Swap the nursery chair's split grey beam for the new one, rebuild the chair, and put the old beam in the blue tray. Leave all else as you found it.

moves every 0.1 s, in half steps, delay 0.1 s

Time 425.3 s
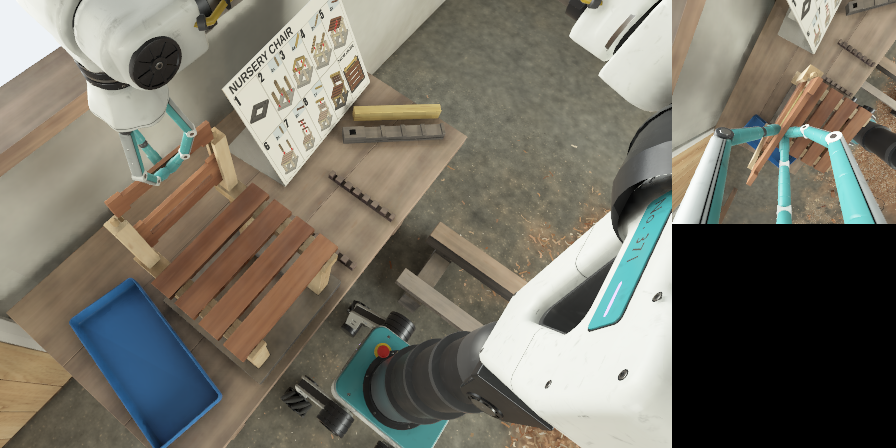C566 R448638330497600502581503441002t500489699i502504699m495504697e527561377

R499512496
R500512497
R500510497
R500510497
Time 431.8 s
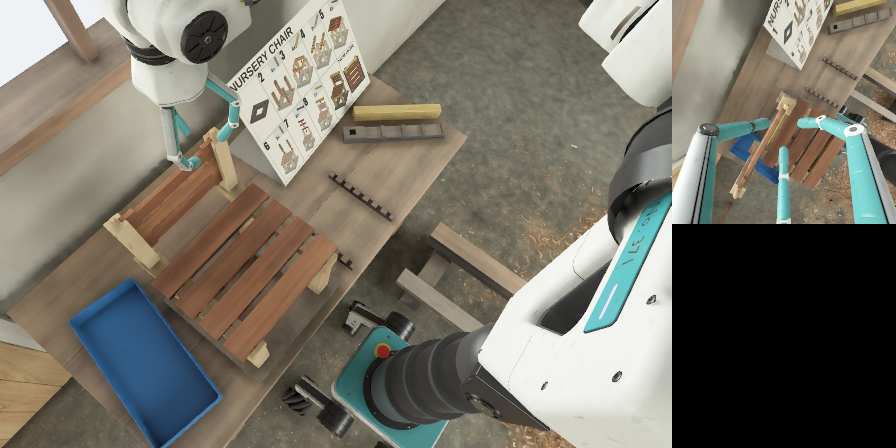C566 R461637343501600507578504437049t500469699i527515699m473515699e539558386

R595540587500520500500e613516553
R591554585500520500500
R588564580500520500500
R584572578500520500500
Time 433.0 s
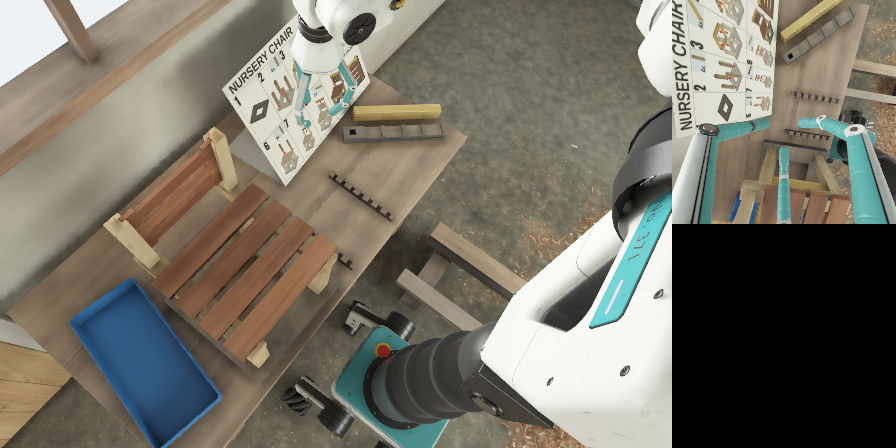C566 R506672385501600503551502414049t500469699i527516699m473515699e592573401

R582582575501518502500
R583580576500518500500
R583580576498520501500
R584578578498520501500
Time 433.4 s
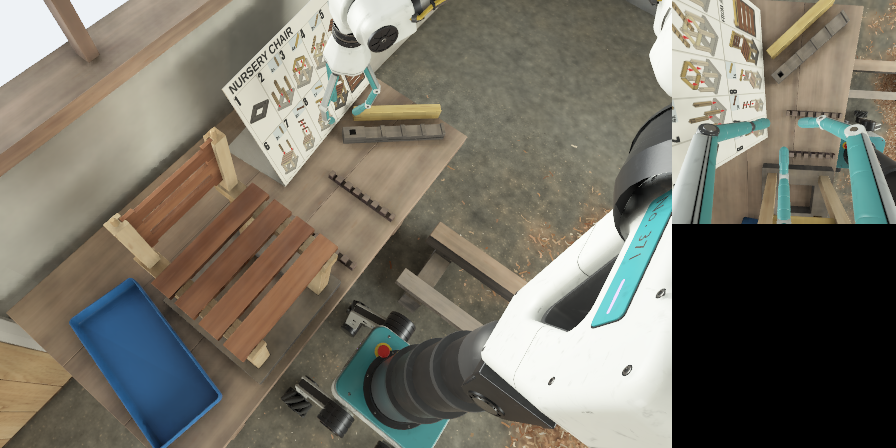C566 R518685397501600503542502409049t500469699i527516699m473515699e601575400

R584578578500520503500
R584576578501520502500
R584576578500520500500
R584576578500520500500
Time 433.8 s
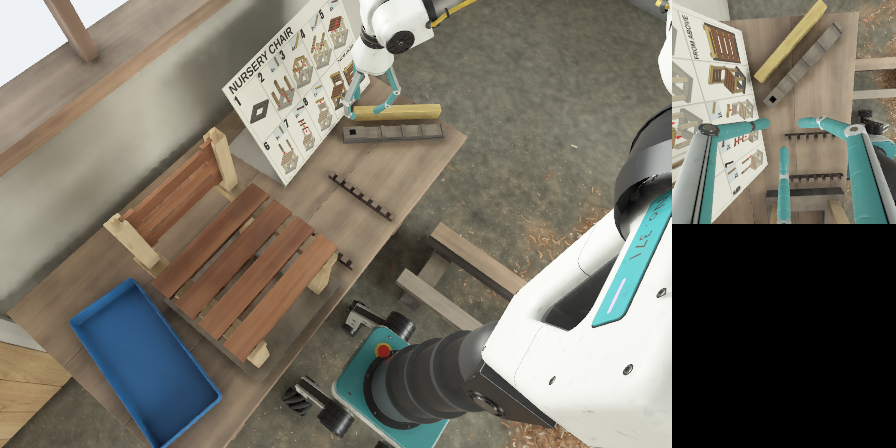C566 R531698410501600502532501405049t500469699i527516699m473515699e609578398

R584576578498520501500e511516495
R584578578501520502500
R584578578501520502500
R582578575501518502500
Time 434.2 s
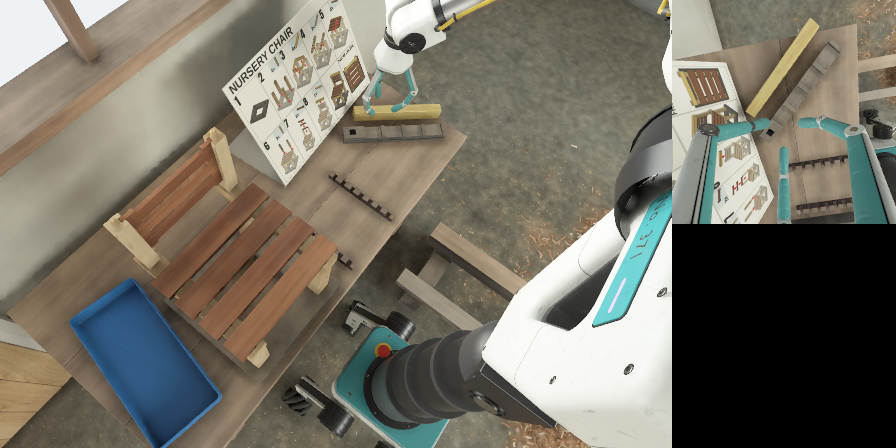C566 R547713425501600500519500402049t500469699i527516699m473515699e612582397

R575574569500516500500
R566568559500512500500
R546556541
R528544522
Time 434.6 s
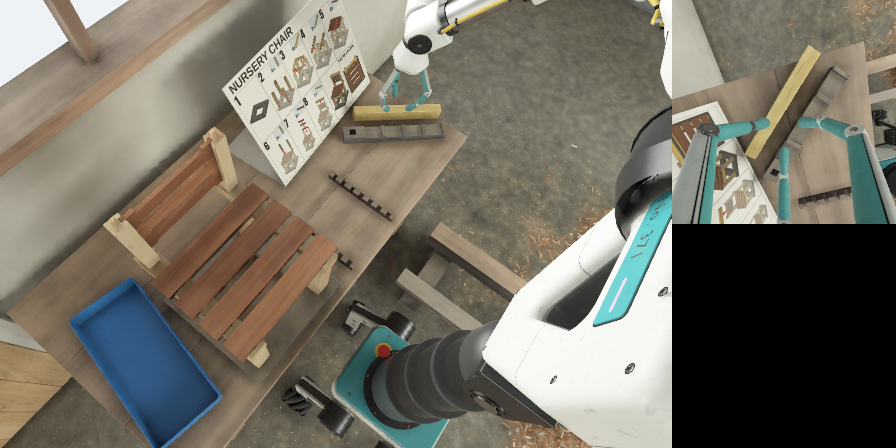C566 R558725435500600500511500401049t500469699i527516699m473515699e610586396

R510528508
hold
R500502497
hold
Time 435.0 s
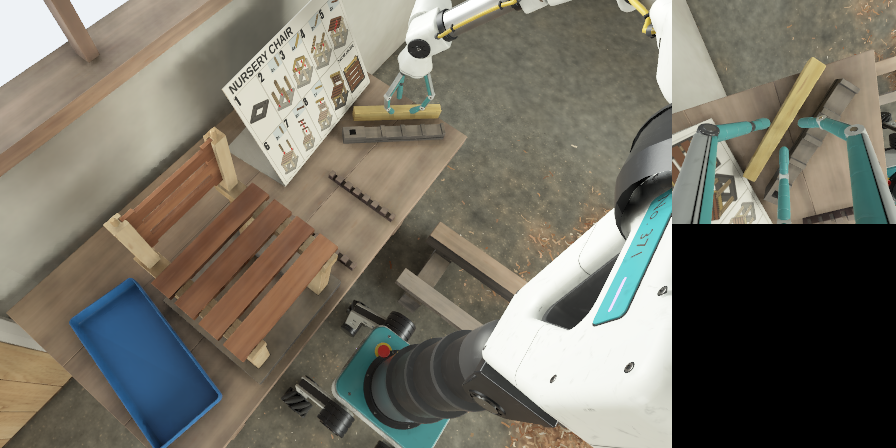C566 R561731438500600500510500400049t500469699i527516699m473515699e608590396

hold
hold
hold
R499494496
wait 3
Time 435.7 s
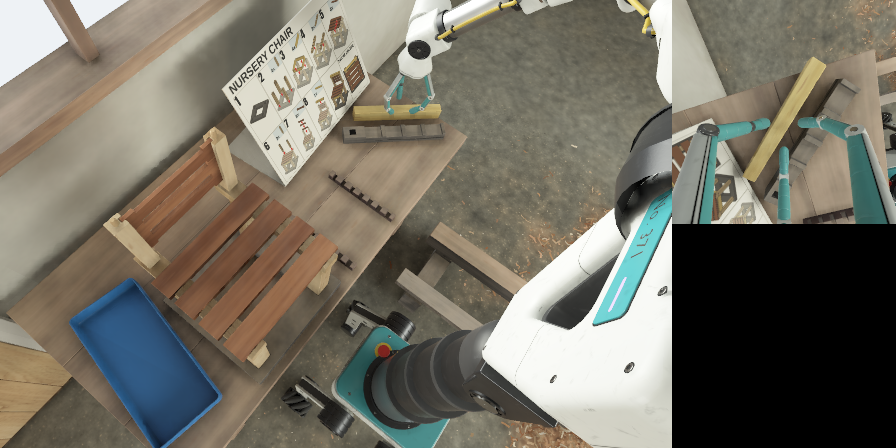C566 R561731438500600500510500400049t500469699i527516699m473515699e608590396

R497510500
R494526499501500502500
R494540499e464532494
R499542498
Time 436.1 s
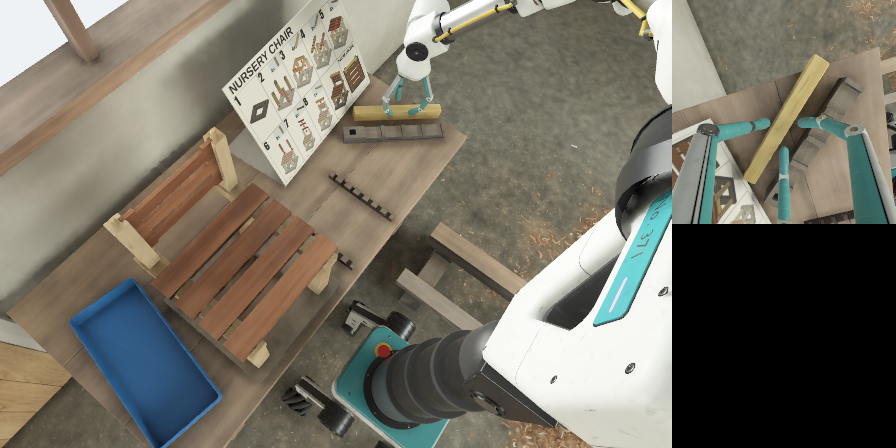C566 R560735439500600500510500400049t500469699i527516699m473515699e605592395

R500530497
hold
hold
Rt500502500i498499500m502499500
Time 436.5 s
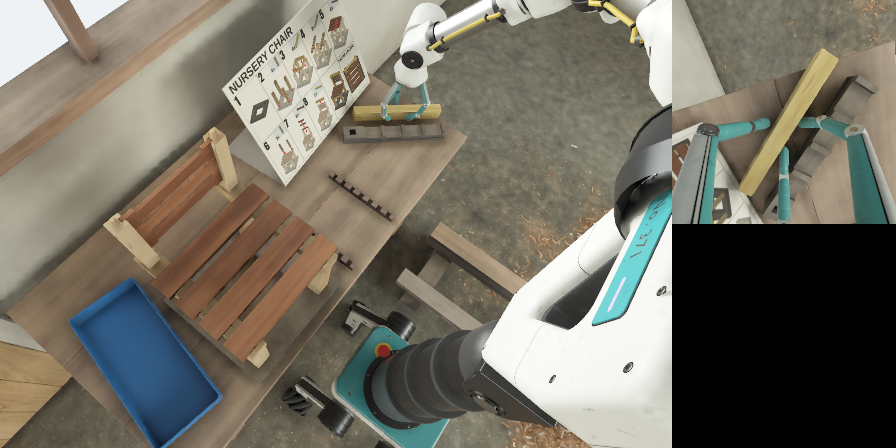C566 R560739439500600500510500400049t500469699i527516699m473515699e602595395

Rt500507500i493496500m507496500
Rt500511500i490494500m510494500
Rt500511500i490494500m510494500
Rt500500499i499499500m501499500
